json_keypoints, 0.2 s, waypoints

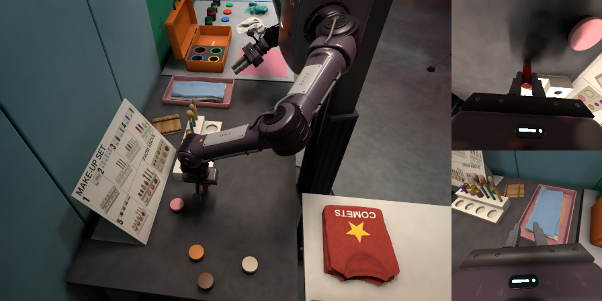R 258 -268 170, 81 14 -57, 17 -99 -1, 26. L 452 245 60, -10 -36 -93, 97 -26 0, 19. Base. Camera 442 918 963, -7 -67 -74, -99 14 -3
{"right": {"points": [160.9, -285.1, 238.0, 254.1, -245.3, 169.8, 261.9, -291.1, 169.5]}, "left": {"points": [464.0, 288.2, 171.2, 471.2, 240.0, 59.7, 433.2, 250.1, 59.9]}, "base": [0.0, 0.0, 0.000]}

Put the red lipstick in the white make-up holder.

{"right": {"points": [160.8, -284.9, 238.1, 254.0, -245.2, 169.8, 261.8, -291.0, 169.5]}, "left": {"points": [463.7, 288.8, 175.5, 469.7, 241.0, 64.1, 434.3, 250.4, 64.2]}, "base": [-0.1, 0.1, 0.000]}
